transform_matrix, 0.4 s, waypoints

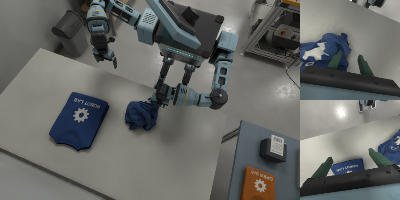R 405 -401 249, 0 0 -100, 0 100 0, 110. L 461 -13 55, -1 0 -100, -10 100 0, 50. Base. Camera 945 63 1159, -41 -12 -91, -37 93 4
right matrix: -1.000 0.000 0.001 0.405 0.000 1.000 0.000 -0.401 -0.001 0.000 -1.000 0.249; gripper: 0.110
left matrix: -0.995 -0.100 -0.006 0.461 -0.100 0.995 0.001 -0.013 0.006 0.001 -1.000 0.055; gripper: 0.050
base: 0.000 0.000 0.000

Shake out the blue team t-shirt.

right matrix: -1.000 0.000 0.001 0.406 0.000 1.000 0.000 -0.401 -0.001 0.000 -1.000 0.249
left matrix: -0.995 -0.099 -0.003 0.463 -0.099 0.995 -0.006 -0.014 0.003 -0.006 -1.000 0.017
